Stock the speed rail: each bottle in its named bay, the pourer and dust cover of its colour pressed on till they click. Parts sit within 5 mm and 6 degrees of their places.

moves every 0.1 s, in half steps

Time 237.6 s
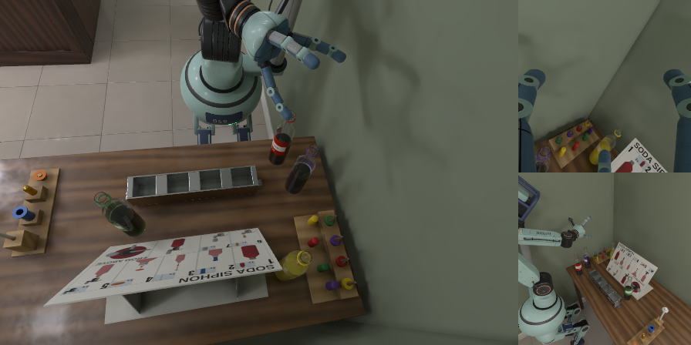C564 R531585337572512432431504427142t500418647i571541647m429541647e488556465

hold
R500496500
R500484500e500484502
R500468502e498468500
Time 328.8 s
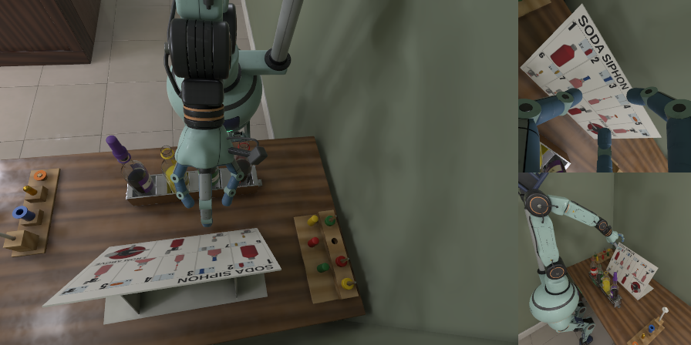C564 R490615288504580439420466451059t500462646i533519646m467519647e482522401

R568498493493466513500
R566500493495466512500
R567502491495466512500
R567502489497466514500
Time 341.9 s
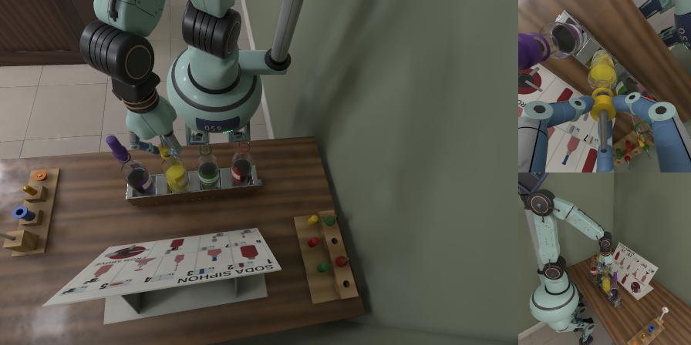C564 R459637330507600497593494537022t500478644i517508644m486509645e483523396

Rt500514494i480489488m519488488
Rt500501500i499500500m501500500
R500488500t500498500i502501500m499501500
R500474500t500496500i503502500m497502500
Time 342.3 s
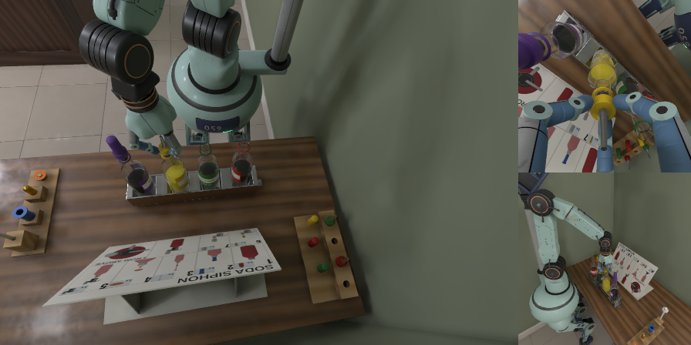C564 R459637330508600497593494537025t500477644i518509645m485510646e484523396

R500452500t500490500i509506500m488506500
R500438502t500490502i510507501m487507501
R500440502t500495502m490505501
R502450500498498500500t500498502i504503501
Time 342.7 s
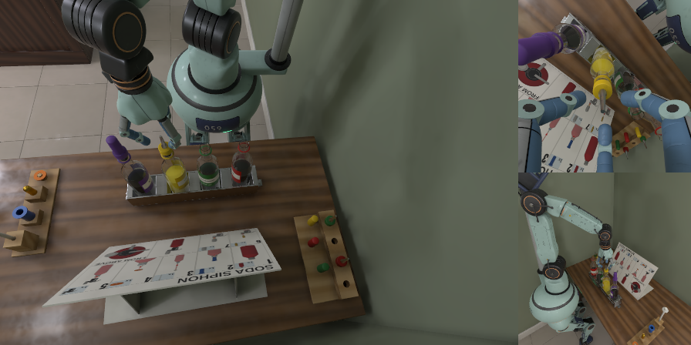C564 R459624331508600497593494537048t500467646i528515646m473516646e486522403

R506462498490494503500
R510472497484490505500m499500500
R524480496479484508500m499500500
R537488491473480508500
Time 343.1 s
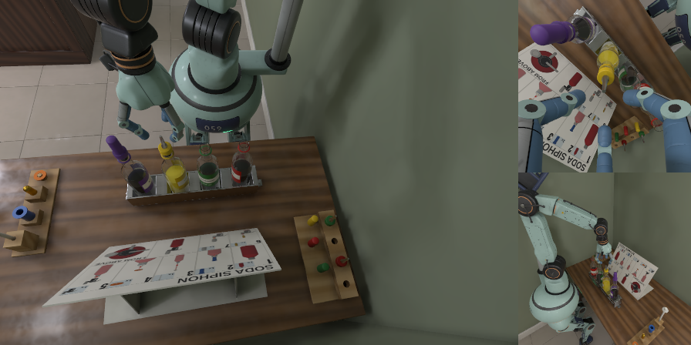C564 R462617329504599486590502545051t500466647i529516646m471517646e490522413

R551498488471480508500
R559508483470480506500
R569516481470476506500
R575522478472474504500
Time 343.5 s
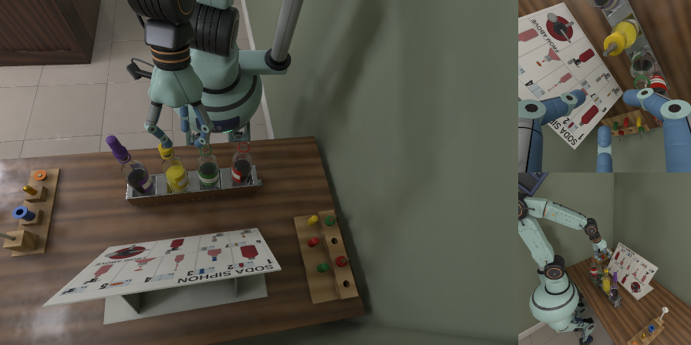C564 R472618326502595468582517555051t500466647i529516647m471517646e488524425

R582528477476472502500
R590534475480470502500
R592536473486470503500
R596540472490468503500
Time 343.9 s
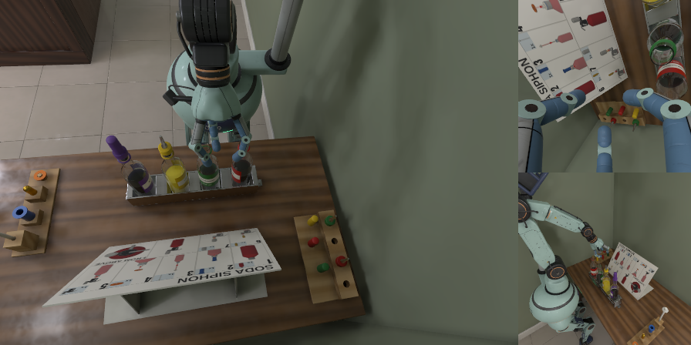C564 R494625319509588453566530569051t500466647i529516647m471517646e479523422

R598544474496468502500
R596546474502468504500
R594550477506468506500
R593554479510470505500
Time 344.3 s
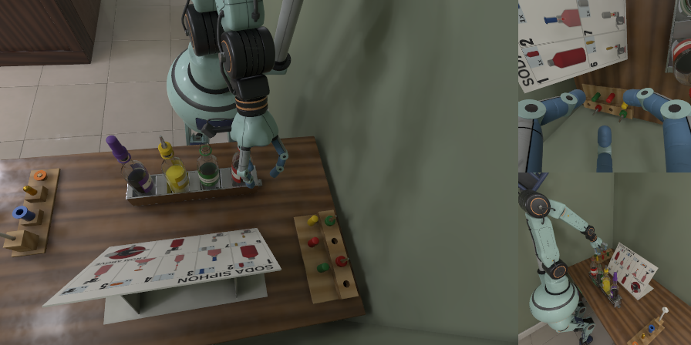C564 R515635314516589457546532583051t500466647i529516647m471517646e480522402

R591558481513472507500
R591562481513472509500
R589564483515472511500
R585568485517472513500
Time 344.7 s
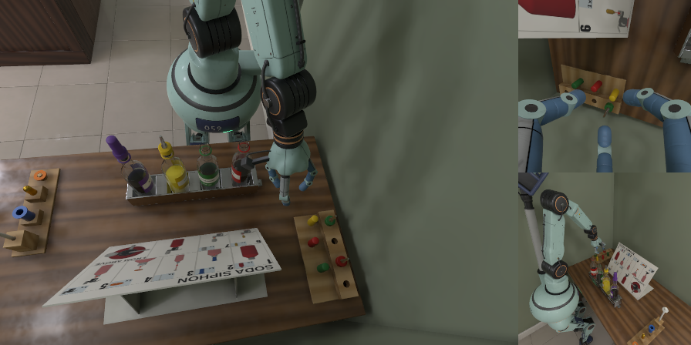C564 R534648310518594470525525593051t500466647i529516647m471517646e491527380

R581568486517474515500
R577568486519474515500
R571566488521474516500
R563562489519476517500
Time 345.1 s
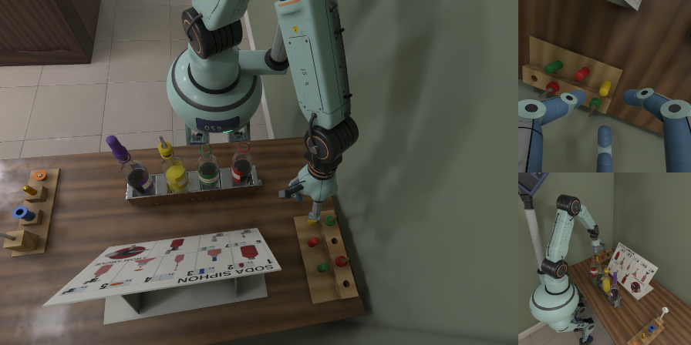C564 R551663308510599487503512599051t500466647i529516647m471517646e507538362

R550552492517480515500
R538544495515484513500
R524530498509488507500
R512518497504494504500
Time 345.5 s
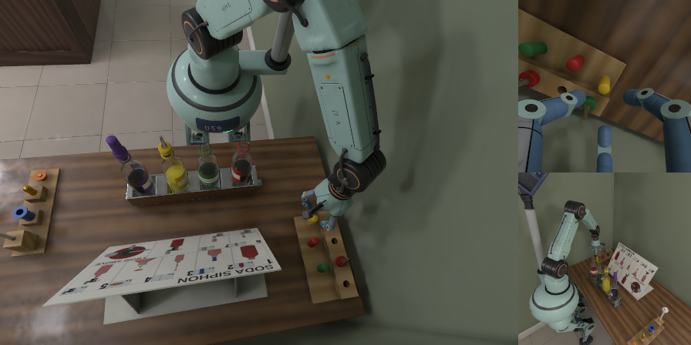C564 R560673307501600499490501599051t500466647i529516647m471517646e517549353

R504508500502498502500
hold
hold
R500510498t500506500i496498500m504498500
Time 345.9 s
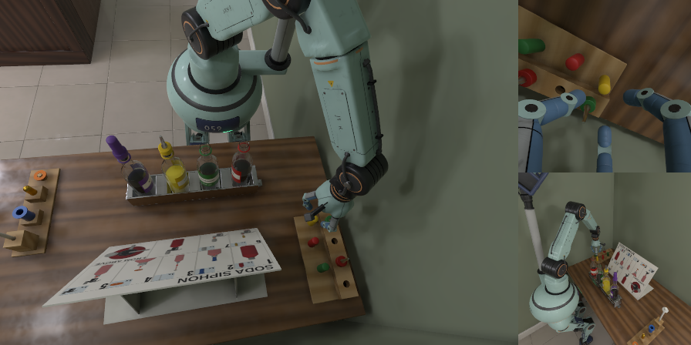C564 R560674307500600500489500599051t500466647i529516647m471517646e518550352

R500524498
R502542498t500506500i496498500m504498500
R502554500t500506500i496498500m504498500
R500554500t500505500i496498500m504498500
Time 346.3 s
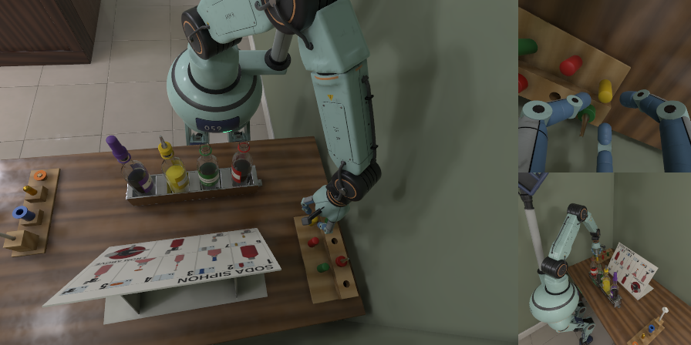C564 R561681307500600500489500599041t500473647i525514647m475515646e521555349

R498548500t500506500i496498500m504498500
R500536500t500505500i496498500m504498500
R500524500t500505500i496498500m504498500
R500514500t500505500i496498500m504498500
